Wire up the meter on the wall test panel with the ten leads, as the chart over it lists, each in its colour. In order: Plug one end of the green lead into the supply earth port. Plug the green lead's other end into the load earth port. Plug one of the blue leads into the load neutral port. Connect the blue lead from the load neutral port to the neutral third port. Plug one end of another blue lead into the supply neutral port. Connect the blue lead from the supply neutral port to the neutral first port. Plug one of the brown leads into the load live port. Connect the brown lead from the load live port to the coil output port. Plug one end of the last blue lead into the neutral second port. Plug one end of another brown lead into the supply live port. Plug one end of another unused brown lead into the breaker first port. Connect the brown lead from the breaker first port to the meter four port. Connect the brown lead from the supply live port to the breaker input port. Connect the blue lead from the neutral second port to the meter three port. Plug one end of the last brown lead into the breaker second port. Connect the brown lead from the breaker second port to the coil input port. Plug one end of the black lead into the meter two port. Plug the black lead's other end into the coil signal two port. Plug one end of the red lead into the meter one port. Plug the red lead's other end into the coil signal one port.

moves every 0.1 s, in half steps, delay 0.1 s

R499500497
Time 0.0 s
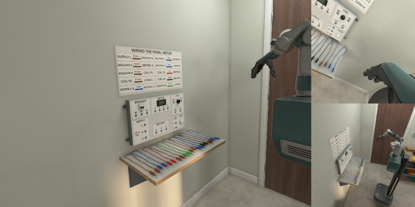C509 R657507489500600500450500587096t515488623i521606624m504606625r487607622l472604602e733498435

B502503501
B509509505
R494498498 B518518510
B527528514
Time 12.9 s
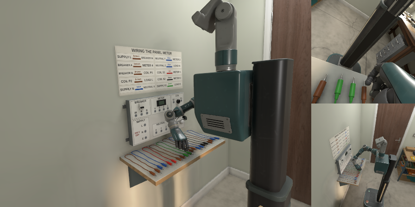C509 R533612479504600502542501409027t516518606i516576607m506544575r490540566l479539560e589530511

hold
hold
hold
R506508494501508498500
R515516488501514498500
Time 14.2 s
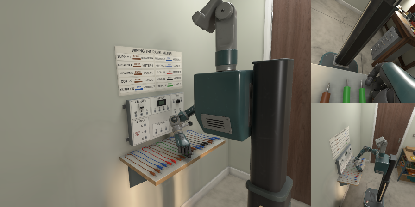C509 R538621477505600501529500404027t516518606i516576607m506544575r490540566l479539560e595534510

R497502505500476500500
R493500507500478500500
R490498515500486500500
R485498519
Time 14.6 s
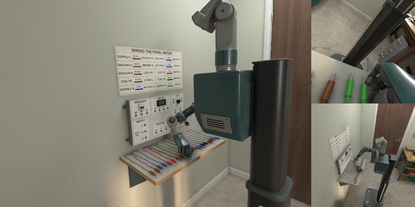C509 R536621479504600502544500410027t516518606i516576607m506544575r490540566l479539560e590535510

R483500522
R483500522
R484498521e486494500
R486496517t500502500i500498500
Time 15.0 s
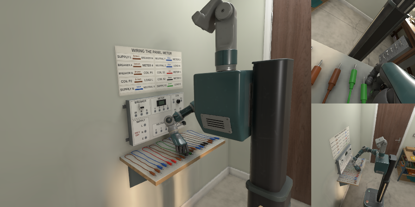C509 R533621484504600502545500411027t516518606i516576607m506544575r490540566l479539560e587535509

R492486509503512499500t501508500i501492501
R500474500501524498500t501507500i500498500
R504470493502532497500t501509498i501492497m500500498r500501498l500500498
R508472488504534493500t500499500i500496500m500500499r499500500l499500500
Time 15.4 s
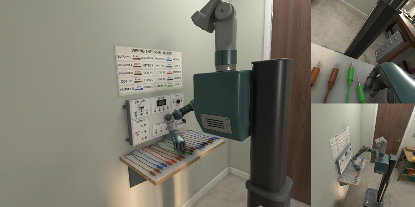C509 R532618486505600502534500406018t517524606i517571607m506544574r490540566l479539560e588533510

R515480481507536490500t500498500m500500501
R522488474508540484500t500500501i500498502m500500501r500500501l500500501
R525492473508542481500
R522492478506544480500t500503500i500498499
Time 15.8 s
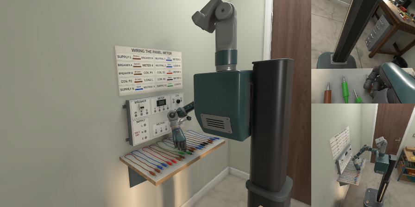C509 R536614482516599505506504400015t517525606i517566608m506543574r490540566l478539560e594530511

R517494489502546479500t501510496i502490495m500500498r500500498l501500498
R511498498500546478500t501502500i500500499m500501500r500500501l501500500
R501500510494544480500i499502501m500500501r500500501
R489500524490542482500r500500501l500500501
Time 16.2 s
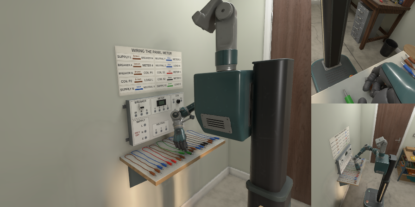C509 R540613481532595499473507404007t518531605i518562606m506544573r490540566l479539559e599529510

R479502536488538482500
R474504540485534483500
R475504534483530486500
R482504524484526492500
